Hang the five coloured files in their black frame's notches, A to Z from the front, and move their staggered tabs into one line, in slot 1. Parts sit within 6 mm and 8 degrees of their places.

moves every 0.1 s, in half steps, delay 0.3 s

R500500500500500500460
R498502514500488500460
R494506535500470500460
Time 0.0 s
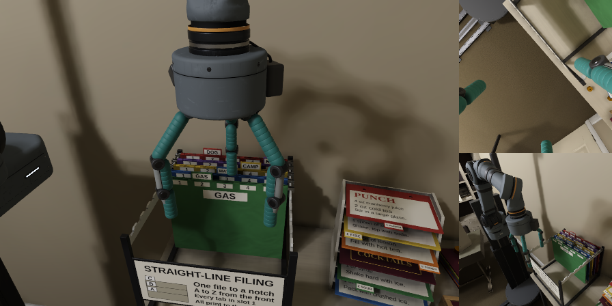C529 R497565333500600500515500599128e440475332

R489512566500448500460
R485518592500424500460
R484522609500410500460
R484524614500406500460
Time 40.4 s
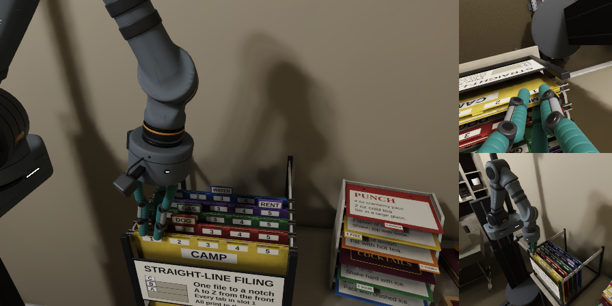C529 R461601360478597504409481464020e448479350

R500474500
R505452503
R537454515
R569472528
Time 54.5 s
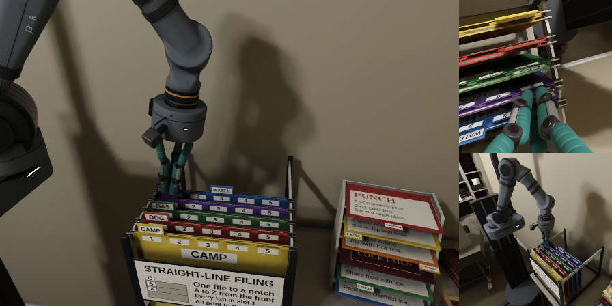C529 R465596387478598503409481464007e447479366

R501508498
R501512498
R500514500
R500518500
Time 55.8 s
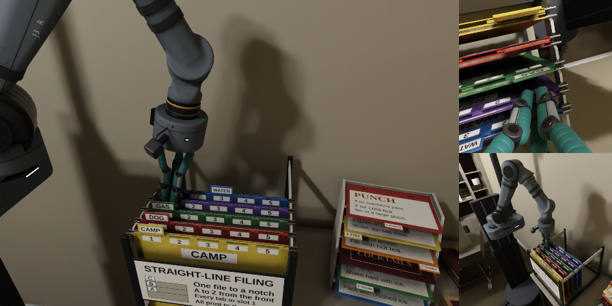C529 R465601387478597503409480464007e451481368

R500500500
hold
hold
R502488501
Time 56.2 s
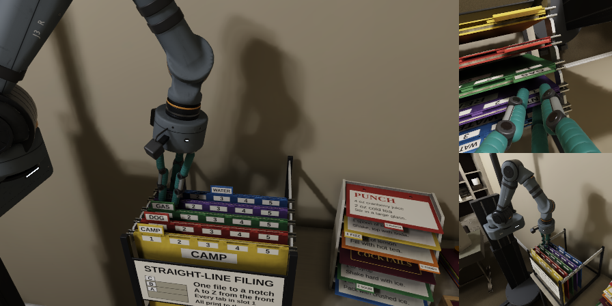C529 R465601387478597503409480464021e451482368

R502464501
R519452502
R558460508
R593476513500500500500
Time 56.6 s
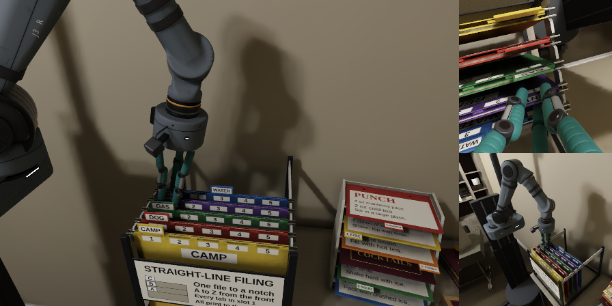C529 R465599387478597503409480464021e450481367

R612496516
R603508516
R581512512
R554510508
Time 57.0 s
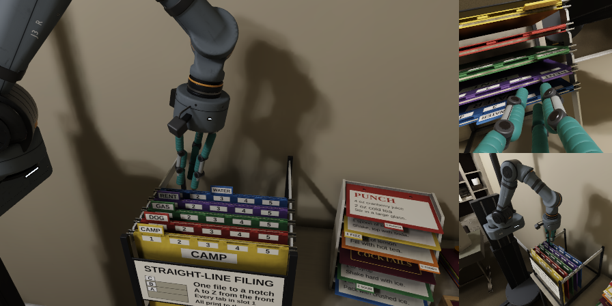C529 R479592389478597504409481464021e452482366

R525506503
hold
hold
hold
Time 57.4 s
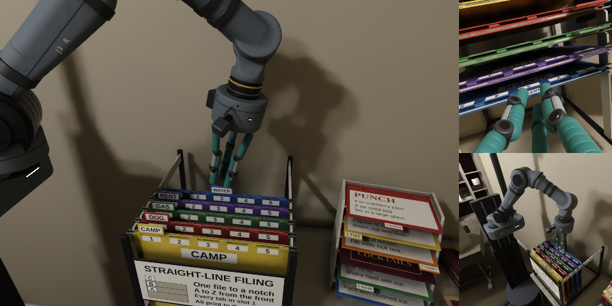C529 R494594392477597503409480464021e463491370

R502514501
R502528501
R499536502
R499532502500500500478
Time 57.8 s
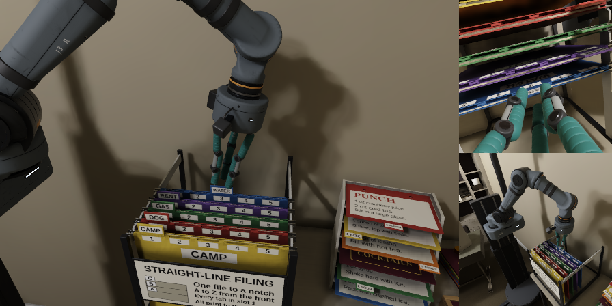C529 R494594392478598504409481464021e464491370

R500518500
R500506500
hold
hold
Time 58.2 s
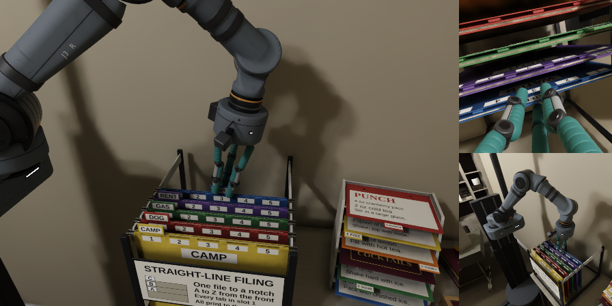C529 R494601392478597503409480464020e466494371

hold
R500496500
R500478500
R493462501
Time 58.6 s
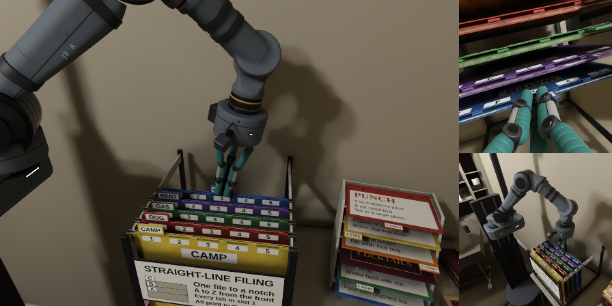C529 R494601392478597504409481464008e466495371

R459462507
R420474515
R396486519
R394496518
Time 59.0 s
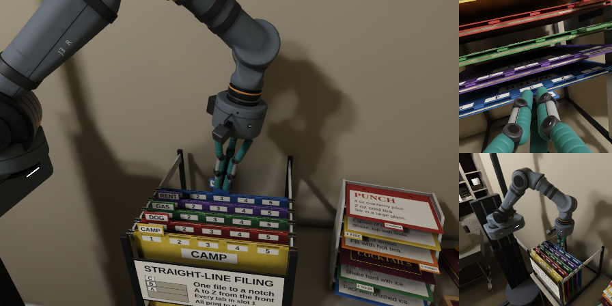C529 R493596392478598504409481464007e464492370

R416510513
R443520508
R471516504
R492506503
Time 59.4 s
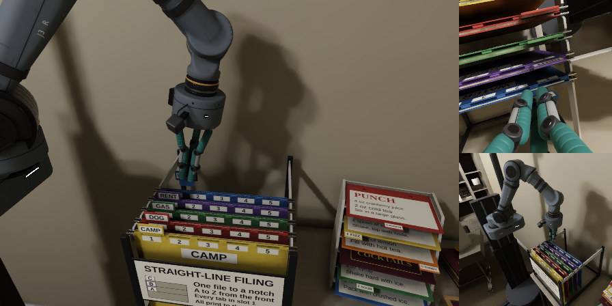C529 R472593396479598504409482464007e451482370

hold
hold
R501506498
R501512498500502500500
R500514500
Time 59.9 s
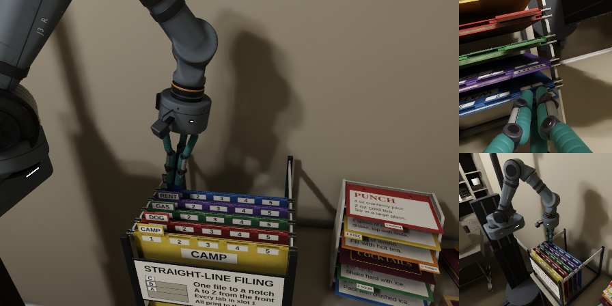C529 R467596396478597504409481464007e449481372

R500514500
R500518500
R500518500
R500512500
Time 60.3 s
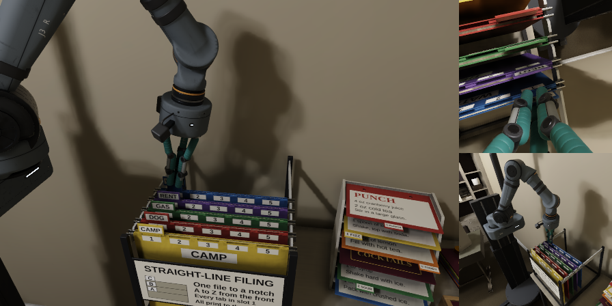C529 R467598396478597504408481465007e450482372

hold
hold
R500502500500500500514
hold
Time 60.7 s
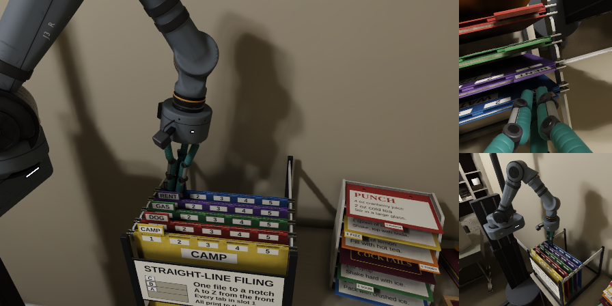C529 R467601396478597504409481465007e452483373

hold
hold
hold
hold
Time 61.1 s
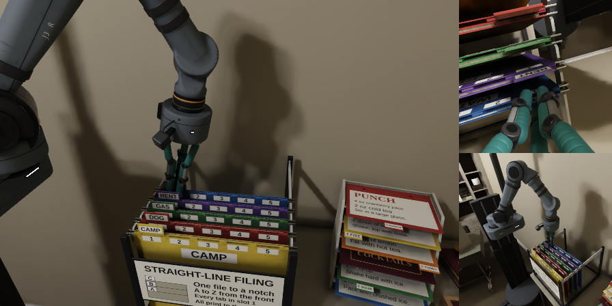C529 R467601396478597504409481465013e452483373

R500486500
R500460500
R501430498500500500540
R498404495498500499540
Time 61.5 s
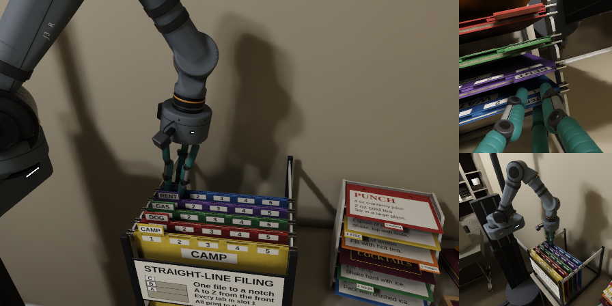C529 R467601396478597504409481465021e452483373

R496398476498500499540
R492408447499500502540
R488428419501500503540
R484450397499500502539
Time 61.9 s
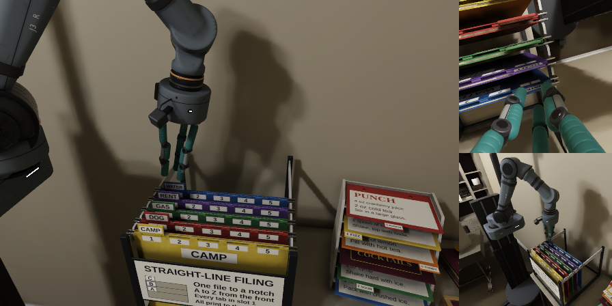C529 R467588396479598504408481465029e444478369

R484468399
R486478418
R492488447
R497496474
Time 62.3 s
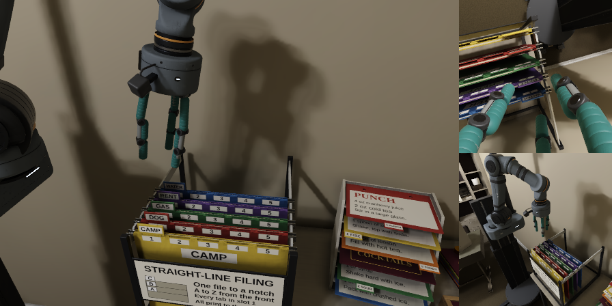C529 R465572381479598504408482465064e433472355

hold
hold
hold
hold
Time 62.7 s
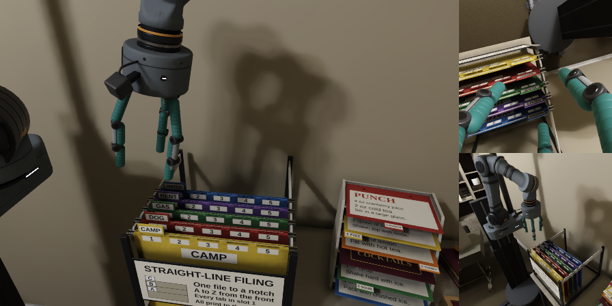C529 R463568368479598504408481465085e428471348

hold
hold
hold
hold
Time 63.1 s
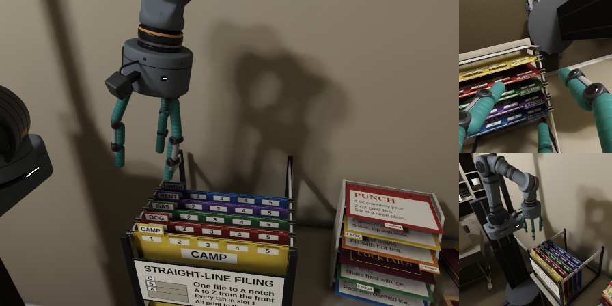C529 R463568368478598503408481465085e429471348

hold
hold
hold
hold
